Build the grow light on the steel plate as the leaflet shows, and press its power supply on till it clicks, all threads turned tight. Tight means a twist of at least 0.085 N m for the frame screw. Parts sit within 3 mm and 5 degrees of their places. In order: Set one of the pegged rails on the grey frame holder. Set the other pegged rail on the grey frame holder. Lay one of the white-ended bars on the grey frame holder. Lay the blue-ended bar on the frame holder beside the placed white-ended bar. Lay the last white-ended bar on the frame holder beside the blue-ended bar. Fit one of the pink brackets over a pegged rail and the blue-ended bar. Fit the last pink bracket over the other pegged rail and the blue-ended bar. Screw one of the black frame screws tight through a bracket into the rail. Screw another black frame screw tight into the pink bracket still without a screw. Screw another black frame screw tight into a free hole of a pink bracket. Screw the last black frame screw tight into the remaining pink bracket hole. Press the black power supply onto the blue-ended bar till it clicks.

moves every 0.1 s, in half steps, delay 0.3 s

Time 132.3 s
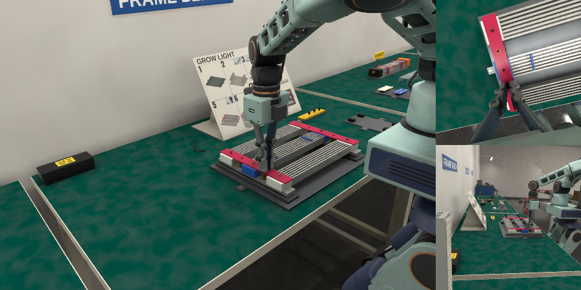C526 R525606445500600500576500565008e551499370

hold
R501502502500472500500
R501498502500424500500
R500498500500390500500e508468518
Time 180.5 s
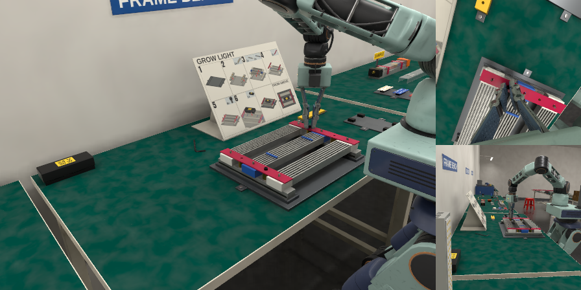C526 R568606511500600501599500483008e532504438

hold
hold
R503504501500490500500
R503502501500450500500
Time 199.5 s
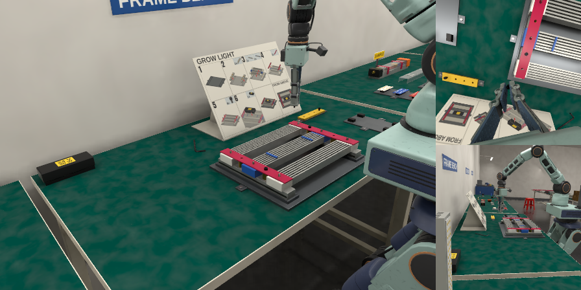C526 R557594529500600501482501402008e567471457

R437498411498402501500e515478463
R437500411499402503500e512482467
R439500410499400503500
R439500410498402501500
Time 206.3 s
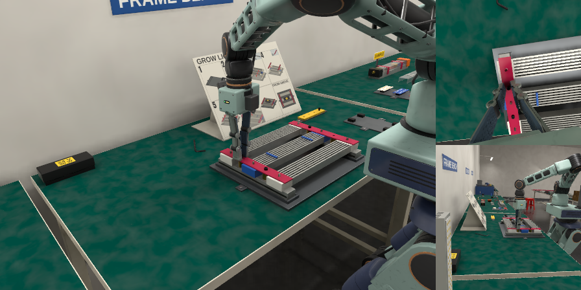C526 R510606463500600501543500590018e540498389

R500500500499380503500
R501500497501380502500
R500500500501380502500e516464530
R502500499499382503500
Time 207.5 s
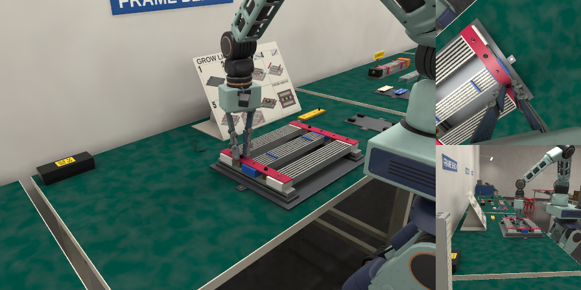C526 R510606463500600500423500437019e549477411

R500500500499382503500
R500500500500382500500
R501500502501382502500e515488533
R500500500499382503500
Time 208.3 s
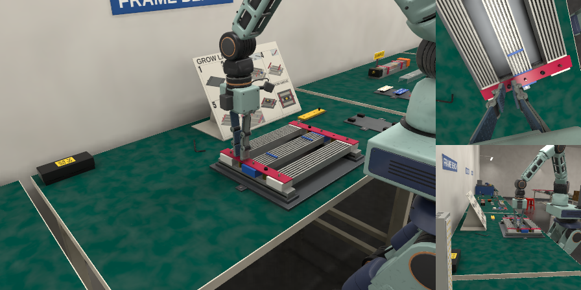C526 R510606463500600500572500430018e556470428

R502500499501382502500
R500502500501382502500
R500504500498390501500e510500532
R500502500498432501500
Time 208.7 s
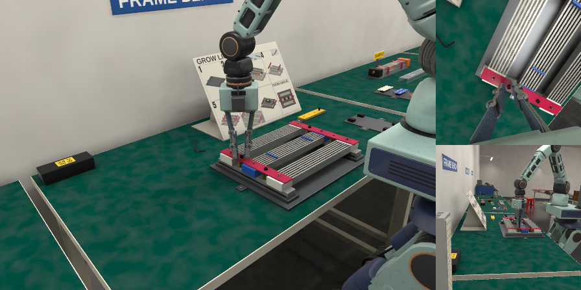C526 R510606463500600500599500512018e560468435

R500500500500476500482
hold
hold
hold
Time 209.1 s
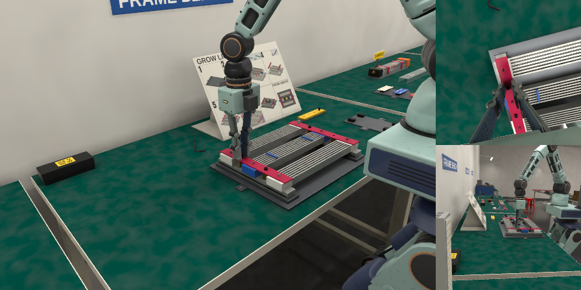C526 R510606463500600500572500569018e562468440

hold
hold
R503500501500508500500
R503500501500550500500
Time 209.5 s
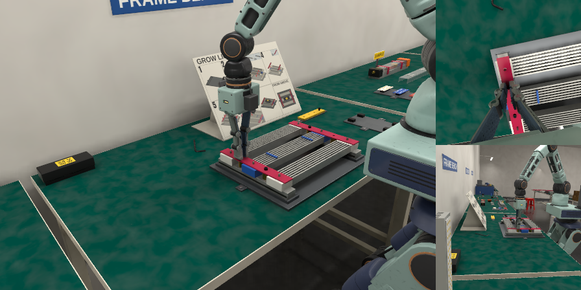C526 R510606462500600501572499570008e561468440

R503502501499596498500
R500502500501616497500e482504464
R500502500501618497500
R500502500501618497500e482508457
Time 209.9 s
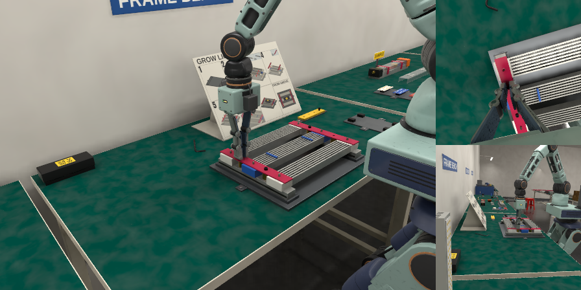C526 R510606463500600500592500539008e561469438

R500502500501620497500
R497502499501618497500
R498502501501618497500
R496502501501618497500e480514458
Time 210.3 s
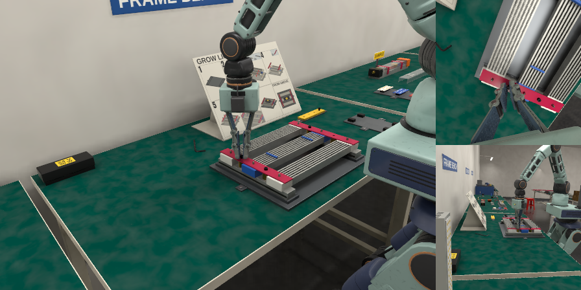C526 R510606463500600500588500452008e557470429

R496502501501618497500
R496502501501618497500
R496502501502620499500e480518458
R494502502502620499500
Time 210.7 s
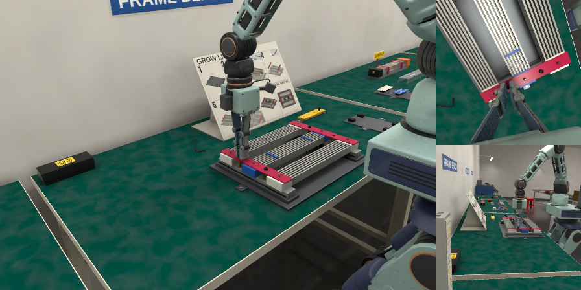C526 R511606462501600499518499402008e554472421

R495502504501618497500
R495502504501618497500e480526458
R496502506504618499500
R496502506504620499500
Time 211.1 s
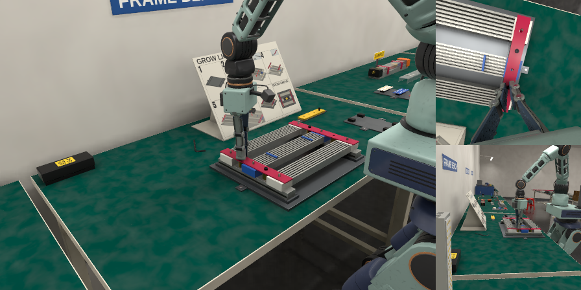C526 R510606462500600499434499425008e550476413

R497502505501620497500e480532458
R497502505501620497500
R498504507503620497500
R498504507503618497500e483538459
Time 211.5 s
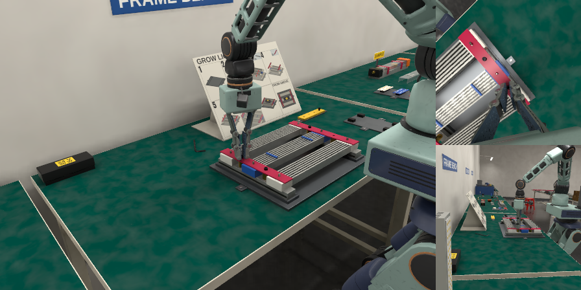C526 R510606462500600498400500505008e546482404

R500502506503618497500
R500504506503618497500e484540463
R500504506501620497500
R500502506501618497500e484540471
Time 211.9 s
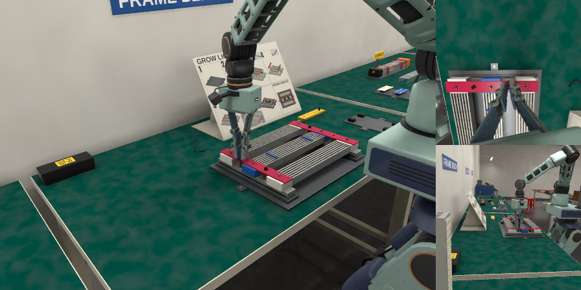C526 R510606462499600499432500574008e543489396

R501502504501620496500
R501502504503620495500e488540475
R501502504501610497500
R501502504501568497500
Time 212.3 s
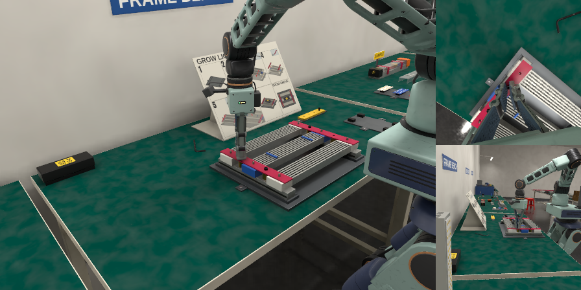C526 R510606462499600499515501599008e540497390

R501502502501526497500
hold
hold
R501502502500498500510
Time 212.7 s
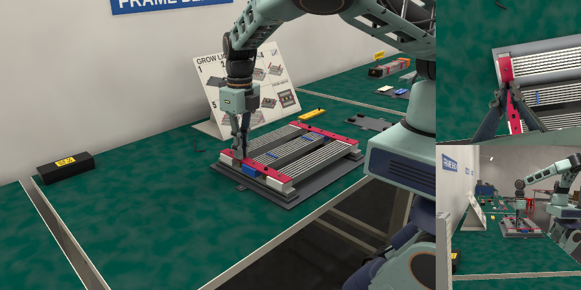C526 R510606462500600500572500570008e539501387

hold
hold
R500502500
R500502500500492500500e499506498
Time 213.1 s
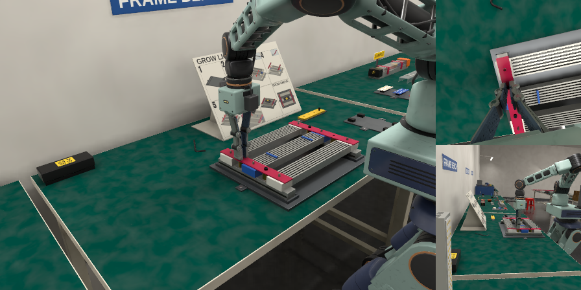C526 R510606463500600500572500569015e539501388

R500500500500450500500e504492505
R500498500501406502500
R500498500499384503500e511464520
R500498500499382503500
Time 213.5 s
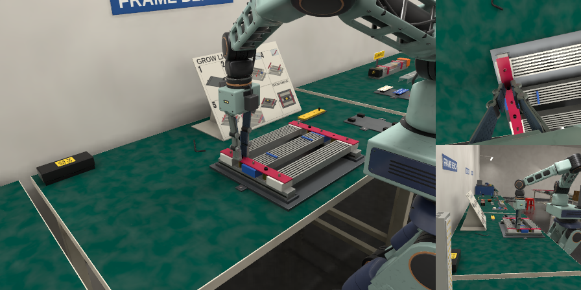C526 R510606463500600501560499580019e540500388

R500500500501380502500
R500498500501382502500e512466525
R501498497500380500500
R499500498498382501500
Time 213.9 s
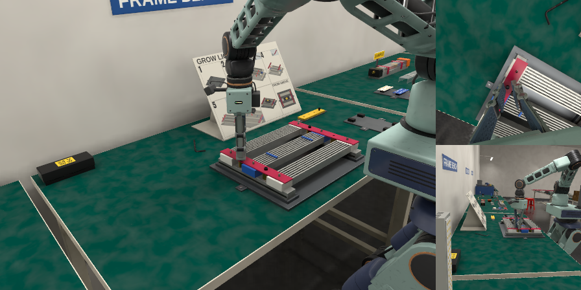C526 R510606463499600500488500599019e542492393

R500500500499382503500e516468535
R501498502499380503500
R500498500499382503500
R500500500499382503500e516470535
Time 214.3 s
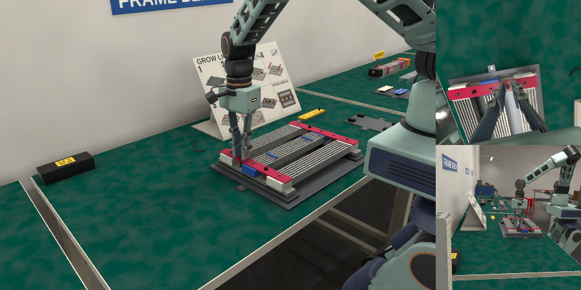C526 R510606463500600500409500542019e545485400

R500500500501382502500
R499500498501380502500
R500498500499380503500
R502500499498382501500e516480535
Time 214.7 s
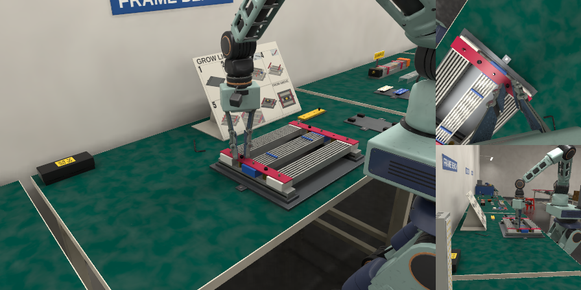C526 R510606463500600499406500467019e548479408

R500500500500382500500
R499500498501382502500
R500498500499380503500e517484539
R501498502498382501500
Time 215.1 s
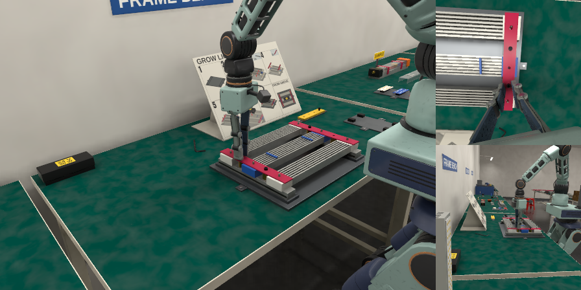C526 R510606462501600500478500402019e552474417

R500500500498382501500
R500500500499380503500e516490535
R500500500499382503500
R500500500501382502500
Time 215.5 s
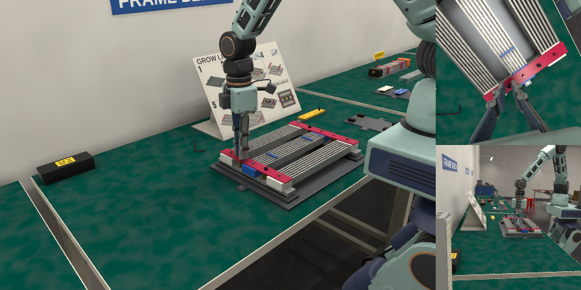C526 R510606463501600500563499422019e556471425

R501498502499382503500
R502500499498382501500
R500504500498382501500e510498530
R498504501499392503500
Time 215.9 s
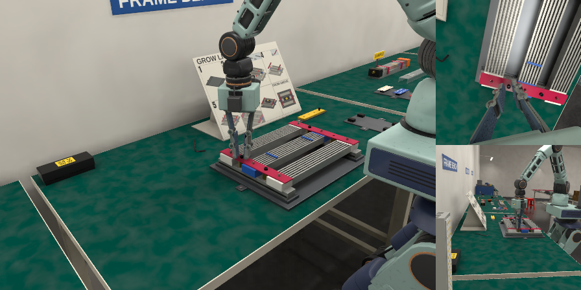C526 R510605463500600500600500501019e559469433

R500504500501432502500
R501502502500476500482
R500500500
hold
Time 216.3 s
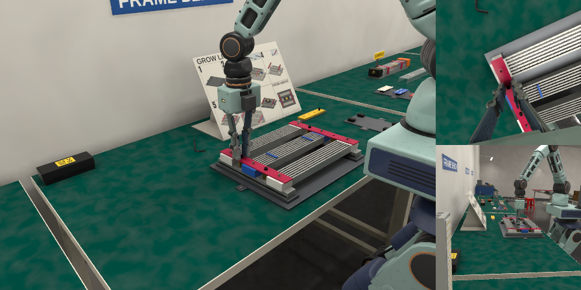C526 R510606463500600501573500568019e561468439

hold
hold
hold
R503500501500510500500
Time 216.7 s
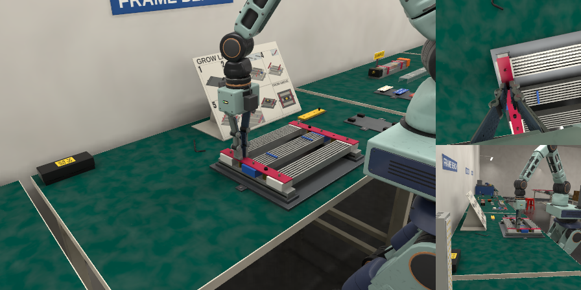C526 R510606463500600500572500570009e561469440

R503500501500550500500
R502500499501594497500
R502500499501616497500e483504459
R502500499501620497500
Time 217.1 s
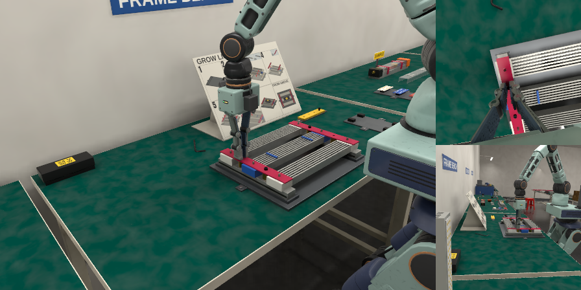C526 R510606463500600500582500557008e561469439

R499500498501620497500
R499500498501620497500
R497500499501616497500e483510459
R497500499501618497500
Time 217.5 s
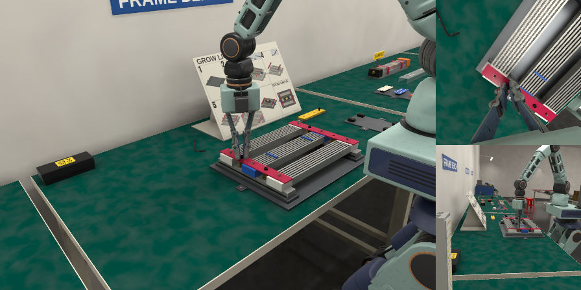C526 R510606463500600500599500484008e558470431

R496500499501618497500
R496500499502618499500e481516460
R494500502502618499500
R494502502502620499500e480520458
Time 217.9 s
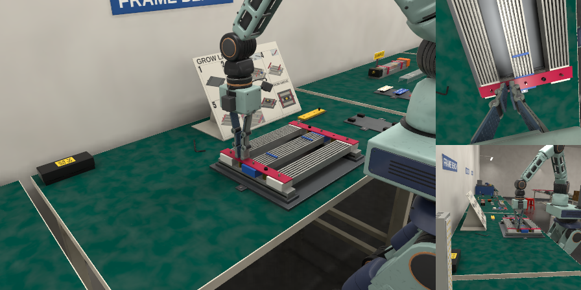C526 R511606462501600500539499408008e554472423

R494502502502618499500
R495502504502618499500
R495502504501618497500e481526460
R496502506501620497500
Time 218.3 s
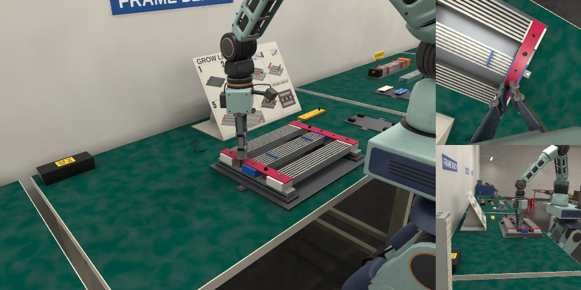C526 R511606462500600499462499407008e551475414

R496502506504620499500e479532456
R496502508504620499500
R498502507503620497500e481534460
R498502507503618497500
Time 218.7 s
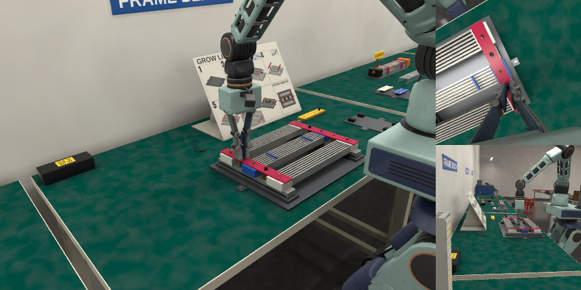C526 R510606462500600498404500471008e547481405

R498502507503620497500e484538463
R500502506503618497500
R500502506503618497500e485540467
R502502506501620497500
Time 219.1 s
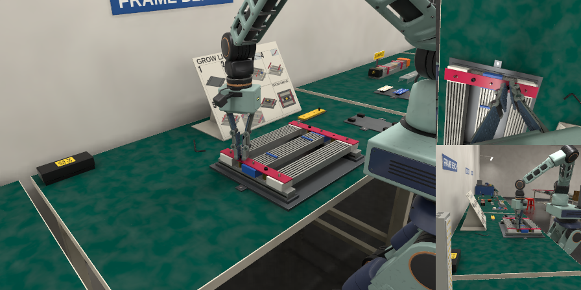C526 R510606462500600499425500566008e544488398

R502502506501620497500e484540471
R502502506501618497500
R501502504501620496500e488540475
R501502504501612496500
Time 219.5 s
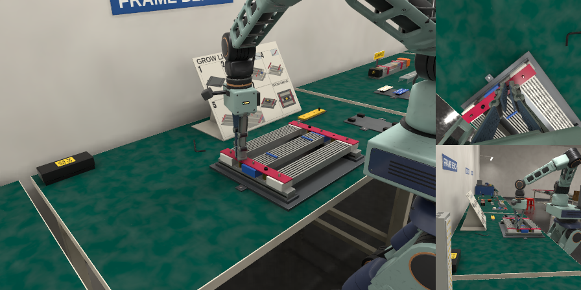C526 R510606462499600500504501600008e541495391

R501502504501568497500
R501502502502524499500
R501502502500504500500
hold
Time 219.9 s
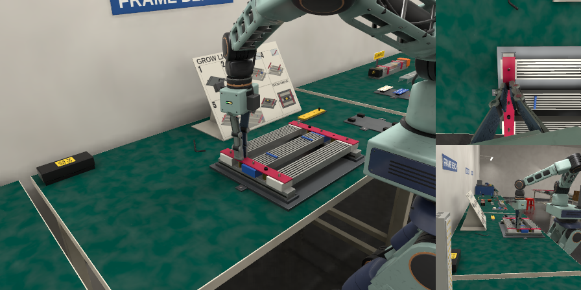C526 R510606462500600500569500573008e539502387

R501502502500500500510
hold
hold
hold
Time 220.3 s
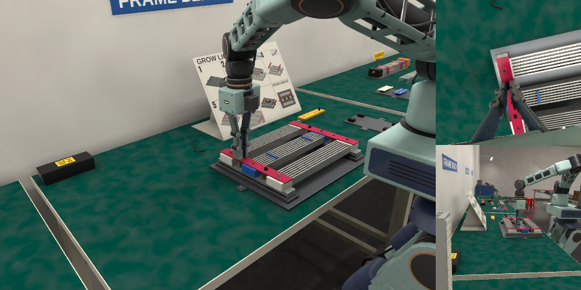C526 R510606462500600500572500569008e539502387

R500502500499490498500
R500500500500450500500e502490506
R502496499501406502500
R502496499501386502500
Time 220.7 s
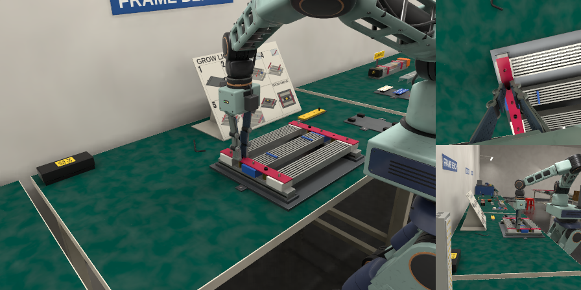C526 R510606463500600500572500570018e539501387

R500498500500382500500e510468524
R500500500498380501500
R500500500499380503500e511466528
R502498499499382503500
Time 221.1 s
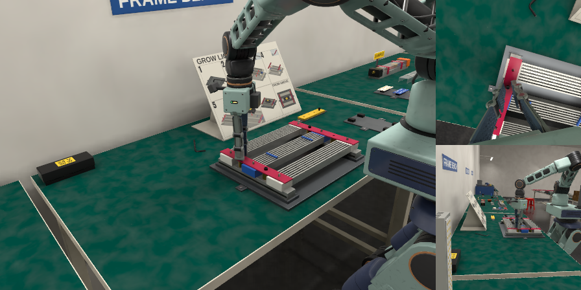C526 R510605463500600501500499600019e541495391

R501500497501382502500
R500500500501382502500e514468531
R500500500499380503500
R498500501499380503500e514472537
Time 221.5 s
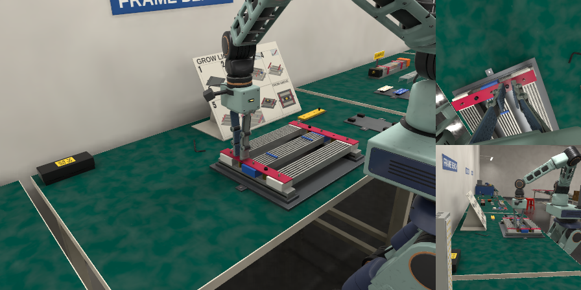C526 R510605462500600500421500562019e544487398

R500498500499382503500
R499498498500382500500
R500498500501382502500e516476537
R500500500499382503500
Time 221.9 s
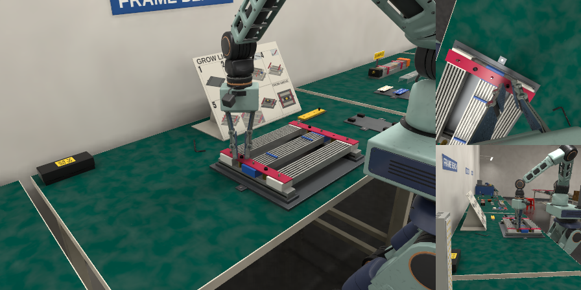C526 R510606463500600500401500487019e547480406

R502500499499382503500
R500500500501382502500e516482537
R500500500500382500500
R500498500498382501500
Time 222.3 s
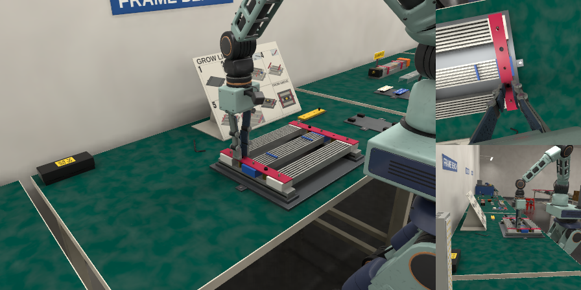C526 R510605463500600499458499409019e551475415

R501498502499382503500e516486537
R501500502499382503500
R501500497500382500500
R500498500501382502500
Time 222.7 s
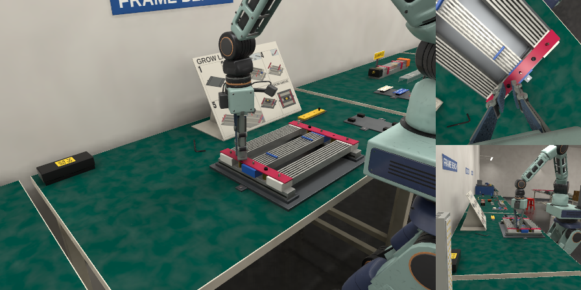C526 R510605463500600500534500406019e555471423

R500500500499382503500e516492535
R500500500498384501500
R500500500498382501500
R501504502499382503500
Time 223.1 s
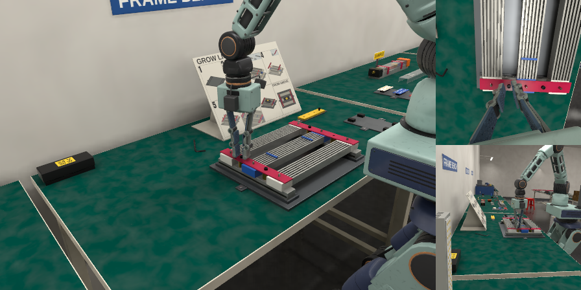C526 R510605463500600501595500468019e558469431

R501506502499388503500
R500504500500430500500
R500502500500476500482
hold
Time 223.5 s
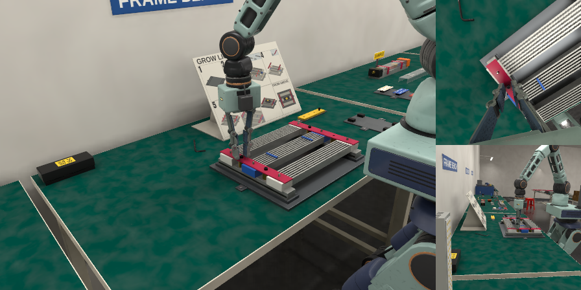C526 R510606463500600500585500553019e561468439

hold
hold
hold
hold
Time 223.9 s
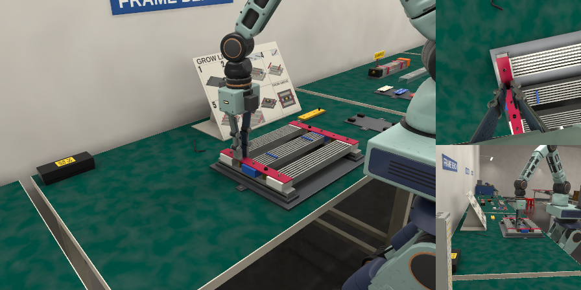C526 R510606462500600501572500570009e561469440

R503500501500508500500
R503500501500550500500
R503500501501596497500
R502500499501616497500e483504459
